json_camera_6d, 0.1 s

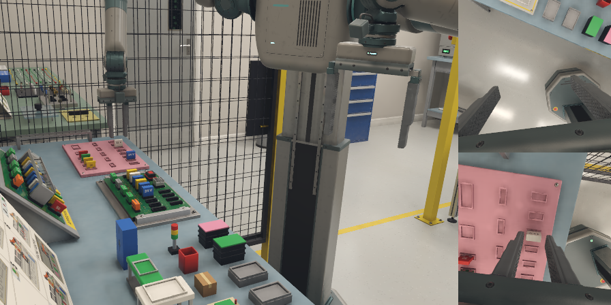R -403 -69 1633, -4 95 31, 88 -11 46, 39. L 256 -35 850, -4 95 31, -86 -19 48, 128. Base. Camera 514, 4 -95 -30
{"right": {"position": [-0.403, -0.069, 1.633], "rotation": [-0.474, -0.289, 0.831, 0.879, -0.112, 0.463], "gripper": 0.039}, "left": {"position": [0.256, -0.035, 0.850], "rotation": [-0.516, 0.243, -0.821, -0.856, -0.191, 0.481], "gripper": 0.128}, "base": [0.000, 0.000, 0.000]}

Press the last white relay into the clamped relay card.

{"right": {"position": [-0.403, -0.056, 1.635], "rotation": [-0.474, -0.290, 0.831, 0.879, -0.112, 0.463], "gripper": 0.039}, "left": {"position": [0.255, -0.035, 0.850], "rotation": [-0.516, 0.244, -0.821, -0.855, -0.192, 0.481], "gripper": 0.128}, "base": [0.000, 0.000, 0.000]}
